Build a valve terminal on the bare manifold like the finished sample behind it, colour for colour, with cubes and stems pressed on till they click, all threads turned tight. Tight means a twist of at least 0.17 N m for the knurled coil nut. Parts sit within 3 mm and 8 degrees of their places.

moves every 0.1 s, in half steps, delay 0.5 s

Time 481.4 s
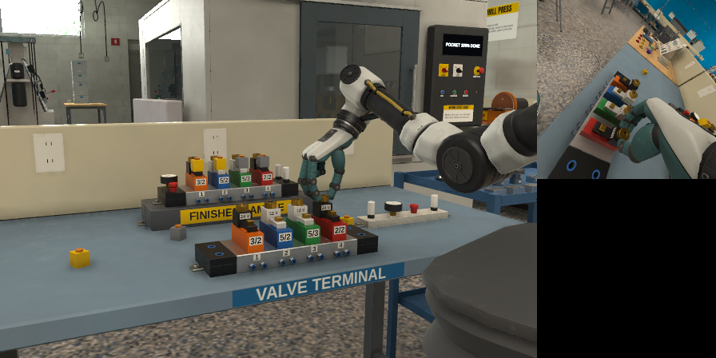C510 R529551500500600500406500467017t514530624i523562625m506563625r491541558l479541552e583524443

R498496496502614498500
R498496496500612498500
R498496496500614498500
R500496496500614498500
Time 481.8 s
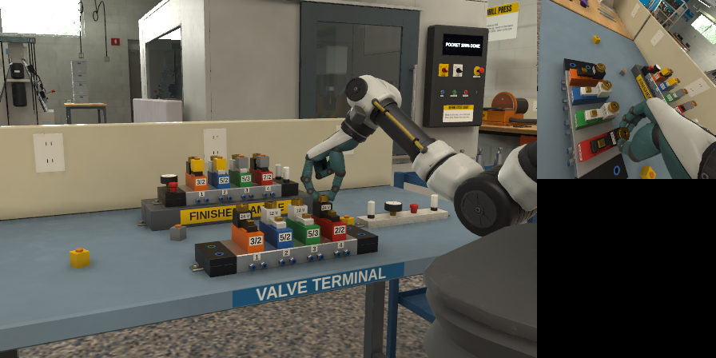C510 R529551500500600499412500547017t513531624i524563625m506564625r490542556l478542551e587539432

R498496496500614496500
R498496496500614496500
R498496496500610496500
R500494496502600498500
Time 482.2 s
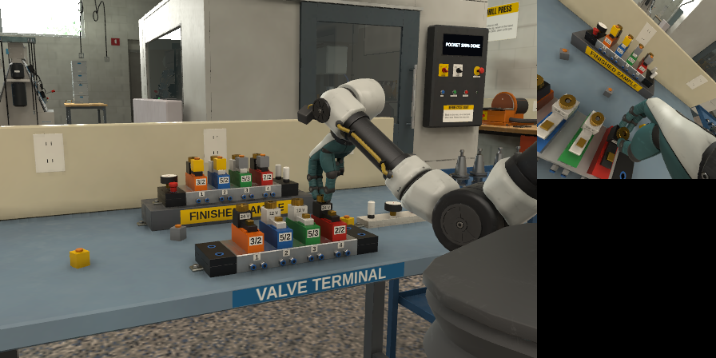C510 R529551500499600499473500596017t514531624i524563626m506564625r490542556l478542551e574543419

R500494496500590498500
R500494496500578500500
R500494496500566500500
R500494496500554500500
